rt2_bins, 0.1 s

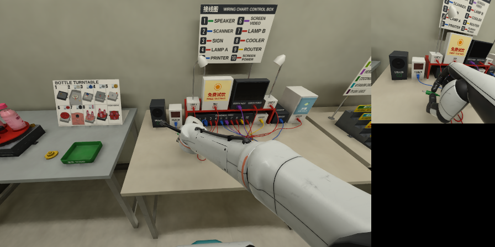R 592 143 120, 40 31 -86, 85 -48 21, 0, tips 24 52 155, 26 78 157, 10 64 89, -14 61 80, -31 59 73. Base. Head -3 37. Camera 27 152 622, 80 -4 -60, -5 -100 0

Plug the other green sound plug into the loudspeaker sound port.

0 133 130 133 129 130 116 254 128 128 128 128 128 128 128 128 128 128 128 128 128 128 128 128 128 128 128 128
